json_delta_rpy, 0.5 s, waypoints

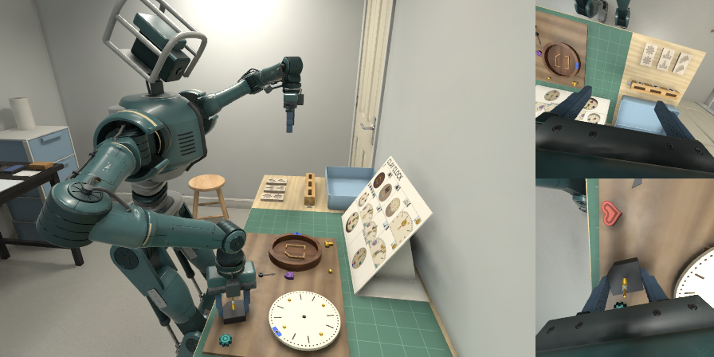R 323 -347 831, 0 0 -100, 95 33 0, 53. L 419 225 1158, 0 0 -100, 0 100 0, 110. Base. Camera 490 -903 1420, -13 91 -39, 99 14 -1

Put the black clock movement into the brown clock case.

{"right": {"position": {"x": 14.9, "y": 28.6, "z": 50.0}, "rotation": {"roll": 0.1, "pitch": -0.1, "yaw": 12.3}, "grip": 0.39}, "left": {"position": {"x": 0.4, "y": -0.1, "z": 0.1}}, "base": {"forward": -0.1, "left": -0.1, "turn_left": 0.0}}
